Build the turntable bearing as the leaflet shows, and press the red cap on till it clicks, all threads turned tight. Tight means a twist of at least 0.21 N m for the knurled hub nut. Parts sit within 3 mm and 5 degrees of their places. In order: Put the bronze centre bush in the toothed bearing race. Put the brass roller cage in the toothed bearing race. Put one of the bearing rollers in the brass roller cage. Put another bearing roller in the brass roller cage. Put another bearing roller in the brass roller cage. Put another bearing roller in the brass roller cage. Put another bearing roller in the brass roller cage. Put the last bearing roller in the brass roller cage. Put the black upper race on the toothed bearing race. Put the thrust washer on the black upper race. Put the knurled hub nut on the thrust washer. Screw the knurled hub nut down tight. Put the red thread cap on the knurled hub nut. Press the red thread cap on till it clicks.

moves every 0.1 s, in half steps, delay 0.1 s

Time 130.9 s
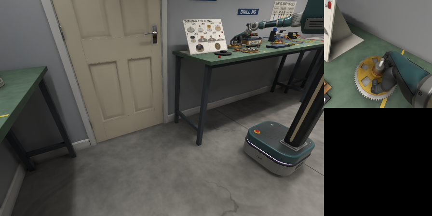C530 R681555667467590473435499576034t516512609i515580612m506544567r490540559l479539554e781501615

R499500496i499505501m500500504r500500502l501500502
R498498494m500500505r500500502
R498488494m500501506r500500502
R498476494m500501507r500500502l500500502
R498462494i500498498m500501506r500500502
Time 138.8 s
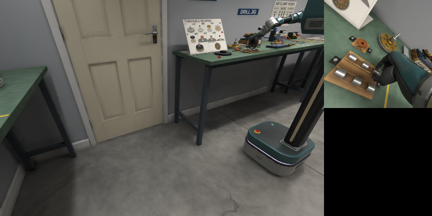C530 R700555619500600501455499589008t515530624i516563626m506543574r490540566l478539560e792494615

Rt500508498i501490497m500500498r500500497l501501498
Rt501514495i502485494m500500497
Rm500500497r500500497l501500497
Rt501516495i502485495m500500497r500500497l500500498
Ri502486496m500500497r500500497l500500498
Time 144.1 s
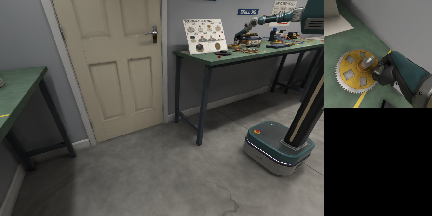C530 R690552676495600495436500577006t516531624i517560625m507545563r490543556l478542551e780492617

R502500499
R501500497
hold
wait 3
R501500497
hold
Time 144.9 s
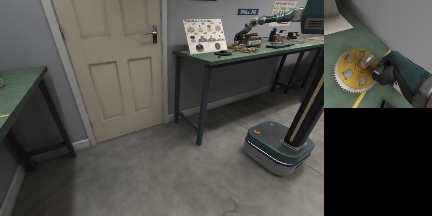C530 R691552676495600496436500577006t517531624i517560625m507545563r490543556l478542551e780492617

hold
Rt501512496i500489496
Rt500504499i500496499
Rt500499500i500501500
Rt500499500i501501500
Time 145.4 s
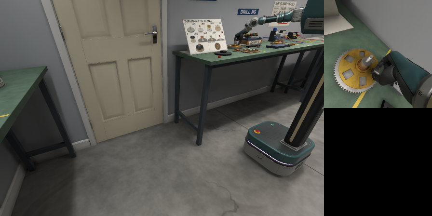C530 R691552676495600496436500577007t517531624i516561625m507545563r490543556l478542551e780493617

R501500497t500499500i500502500
Rt500498500i500503500
Rt500495500i500506500m500500502r500499501l500499501
Rt499495500i499507500m500499506r500499502l501497503
Rt499495500i499507500r500498506l500499504
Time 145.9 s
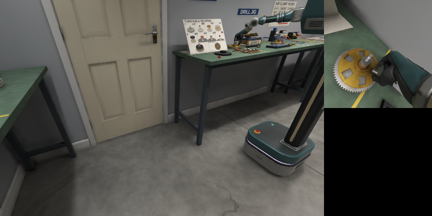C530 R691552676495600496436500577012t517528624i517564625m507545563r490543556l478541551e780493617

Rt498497500i498505500m500500506r500499504l501499503
Rm500500506r500499507l501500505
Rt499503500i499500500r500499506l501499505
Rt501510498i501492499m500500501r500499503l500500503
Rt501516496i502486497m500500497r500500497l500501498
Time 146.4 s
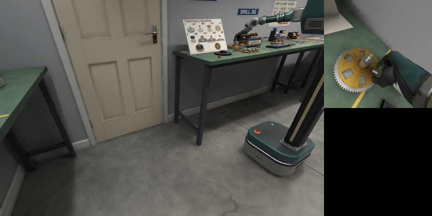C530 R691552676495600496436500577018t515524624i515571625m507544573r490541565l479539558e780493617

Rt501516496i502486497r500500497l501500497
Rt500496501i499505501m499500502r500500502l500500502
Rt500490502i499508502m500500502r500500502l500499503
R499494496t500490502i499508502m500500502r500500502l500500502
R501476491t499496501i499503501m500500502r500500501l500500501
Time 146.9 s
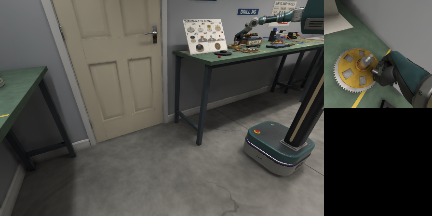C530 R691552676495600496436500577011t515528624i515566625m506544573r490540565l479539559e780493617

R506458481
R517458449500502500500t500501500i500499500
R526470415502506499500i500500499
R531486394501508497500e568484487
R530494388501508497500
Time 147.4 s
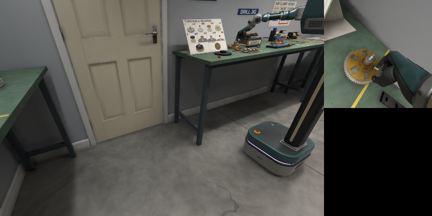C530 R694545667495600496437500578016t515525625i515569626m506543574r490540566l478539560e788489616

R528500387501508497500t500499500
R527500385501508497500
R524500384500510496500
R522500383500510496500e521500492
R520502383500510496500e511500496
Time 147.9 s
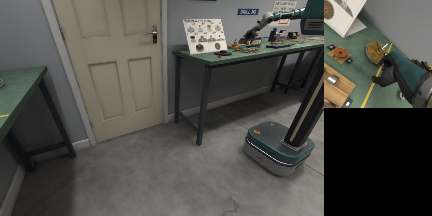C530 R702544639496600498443499582017t515524625i515569625m506544575r490540566l478539560e801489612

R518502384500512496500e498502501
R513502393500514496500
R505502406501512497500
R497516437501510497500
R494526468
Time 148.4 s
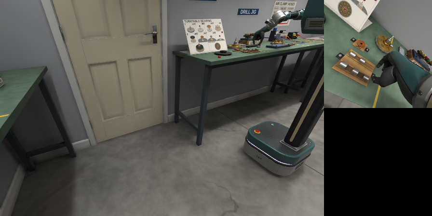C530 R706545612499600500453499588017t515524625i515569625m506544575r490540566l478539560e799490613

R496522489
R499508496499500498500
hold
R499498496
hold
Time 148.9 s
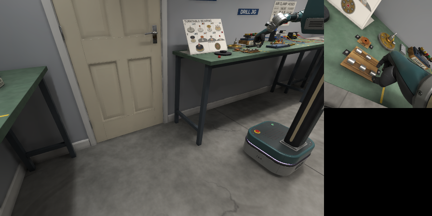C530 R706548608500600500455500589017t515524625i515569625m506544575r490540566l478539560e795493614

hold
hold
hold
R497500499
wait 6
R500502496
R500506496
R500508496
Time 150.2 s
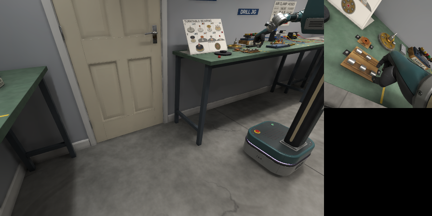C530 R705549608500600500455500589017t515524625i515569625m506544575r490540566l478539560e795493614

R501510497
R501510497
R501510497
R499510498
R499510498
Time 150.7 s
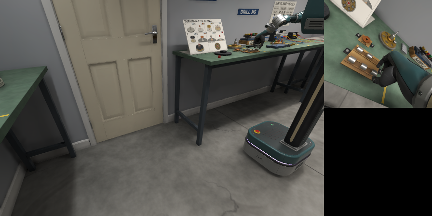C530 R706551608500600500455500589017t515524625i515569625m506544575r490540566l478539560e796494613

R499510496
R499510496
R499510496
R499510498e500498500
R499510498
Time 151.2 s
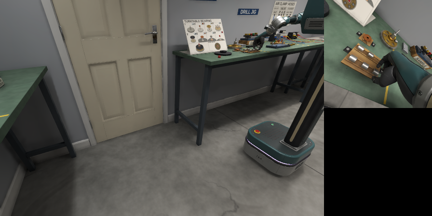C530 R706554608500600500455500589017t515524625i515569625m506544575r490540566l478539560e795496613

R499510498
R500510496
R500510496
R499498498i500500501
R499498498
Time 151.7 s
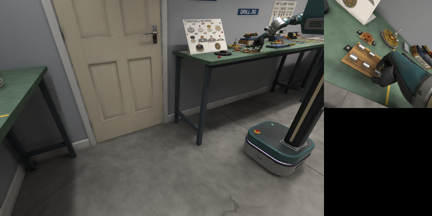C530 R706556608500600500455499589017t515524625i515569625m506544575r490540566l478539560e795496613

R499500498
hold
hold
hold
R500498494
R500494494t500504500i500496500
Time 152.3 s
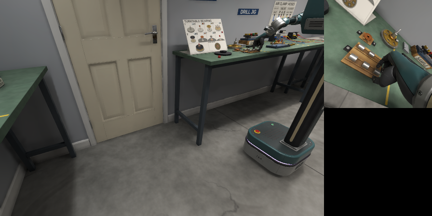C530 R706556608500600500455500589018t515524625i515570626m506544575r490540566l478539560e795496613

Rt500506500i500493500
R499496496i500493500
Rt500505500i500494500
Rt500500499i500497499
Rt500504499i501493498m500500499r500500499l501500499
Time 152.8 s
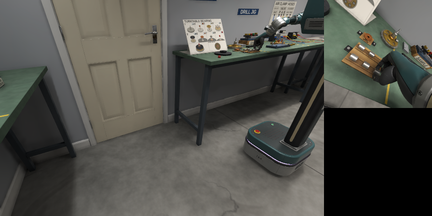C530 R706555607500600500455500589008t515530625i515563626m506544575r490540566l478539560e795496613

Rt501509497i502488496m500500497r500500497l501500497
Rt502515495i503484494
Rm500500497r500500497l501500497
Rt501514496i502484495m500500497r500500497l501500497
Ri502485495m500500497r500500497
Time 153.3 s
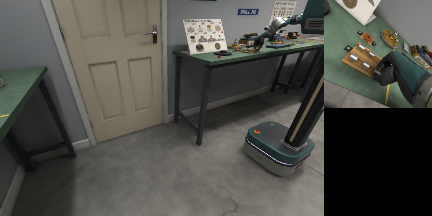C530 R706555607500600500455500589006t515532624i516561625m506544571r490540562l479539556e795496613

Rm500500497r500500497l500500498
Rm500500497r500500497l500500498
R499496498
R498476501500502500500m500500497r499501498l500501498
R497454508500506500500
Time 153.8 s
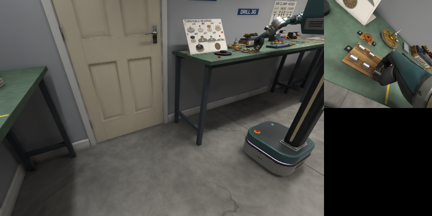C530 R706555607500600500455500589006t515531624i515561625m507544567r491540558l479539553e795496613

R491442533500516500500m500500497l500501499
R483448562500526500500r500501499l500501499
R477466581500534500500e469478509
R478484588501538497500m500501499r500502499l500501499e461488510
R476496590502540499500e459496509
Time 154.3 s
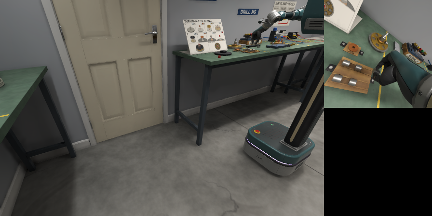C530 R702544621500600499473501596006t515531624i515561625m507544564r490541557l478541551e792491615

R476500590502540499500e456504508
R479502591502540499500e453504507
R478504589500538500500e451504506
R478504589501538502500e448502505
R478504588503538501500e441502503
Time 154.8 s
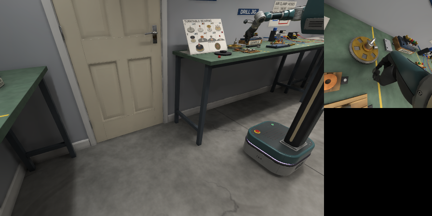C530 R697544645500600499508501600007t515531624i515561625m507545563r490543556l478541551e780490617

R480504582502536499500
R482506571502532499500
R488516547502522499500
R492522524502512499500
R498516507
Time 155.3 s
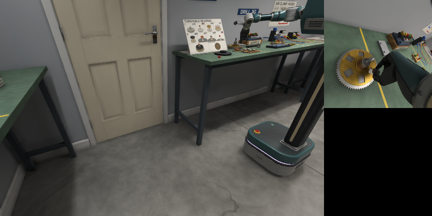C530 R692547663501600499534501594007t515531624i515561625m507545563r490543556l478541551e765492617

R500504500
R499498496503500501500
hold
hold
hold
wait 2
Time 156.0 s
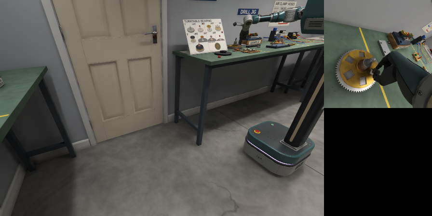C530 R692549663500600500535500594007t515531624i515561625m507545563r490543556l478541551e764493617

R500500500501498504500
R501502502504494509500
R501506504504494511500
R501508502503496507500
R499510498501498504500
R499510496
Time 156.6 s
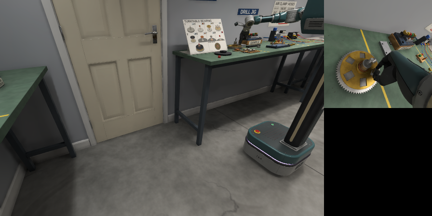C530 R692550665494600502532500595007t515531624i515561625m507545563r490543556l478541551e768494617

R499510498
R499510498
R499508498
R499498498
hold
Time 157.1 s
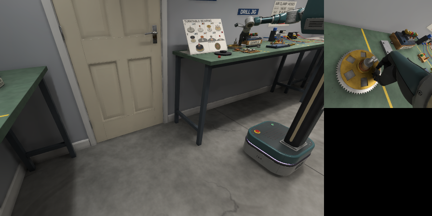C530 R692552665493600502531500595006t514531624i516560625m507545563r490543556l478541551e768496617

Rt503515495
hold
R500498496
hold
hold
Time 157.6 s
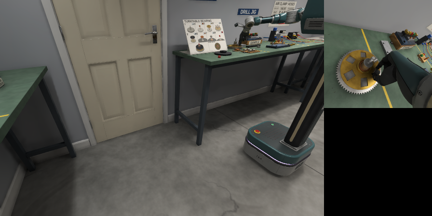C530 R692552665494600502531500595006t515531624i516560625m507545563r490543556l478541551e768495617

R503498497
R504498494
R505498496
R503498497
R501500497
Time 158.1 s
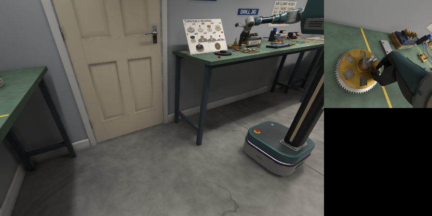C530 R693552664494600502531500595006t516531624i516560625m507545563r490543556l478541551e769495617

R500502496
hold
hold
hold
Rt500509498i501491498
Rt500501500i500498500
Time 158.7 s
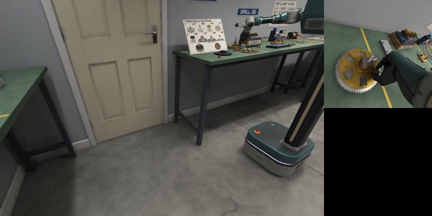C530 R693552664494600502531500595006t516531624i516560625m507545563r490543556l478541551e769496617

Rt500499500i500501500
Rt500499500i500502500
Rt500499499i500502499
Rt500498500i499503500
Rt500497500i499505500
